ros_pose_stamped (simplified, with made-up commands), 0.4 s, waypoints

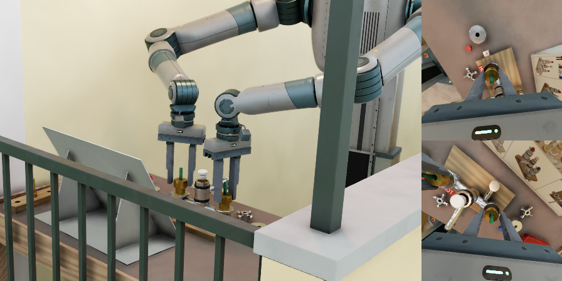R 547 -345 99, 0 0 -100, 30 -95 0, 48. L 577 -182 95, 0 0 -100, 92 -40 0, 39. Base. Camera 2034 573 701, -84 -47 -26, -49 87 4
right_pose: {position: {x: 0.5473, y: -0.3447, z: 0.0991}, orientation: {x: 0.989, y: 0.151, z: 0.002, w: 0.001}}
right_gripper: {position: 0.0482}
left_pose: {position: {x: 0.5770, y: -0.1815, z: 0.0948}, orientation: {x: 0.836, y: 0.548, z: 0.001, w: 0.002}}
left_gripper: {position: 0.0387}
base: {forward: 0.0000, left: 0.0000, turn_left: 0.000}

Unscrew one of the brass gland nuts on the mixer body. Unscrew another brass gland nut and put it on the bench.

right_pose: {position: {x: 0.5466, y: -0.3439, z: 0.0954}, orientation: {x: 0.968, y: -0.250, z: 0.001, w: 0.002}}
left_pose: {position: {x: 0.5768, y: -0.1820, z: 0.0946}, orientation: {x: 0.462, y: 0.887, z: 0.003, w: 0.000}}
left_gripper: {position: 0.0261}
base: {forward: -0.0001, left: 0.0001, turn_left: 0.000}
